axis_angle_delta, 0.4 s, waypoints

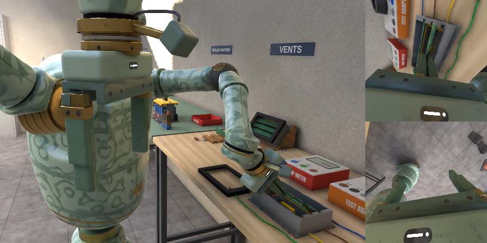R 351 -449 323, 0 0 -100, 0 -100 0, 110. L 562 21 88, 51 50 -70, -55 -44 -71, 3. Base. Camera 517 -727 443, -29 93 -23, 95 30 2

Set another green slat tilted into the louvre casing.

right position: 0.0 0.0 0.0
left position: 1.1 0.8 -1.3; gripper: 0.0
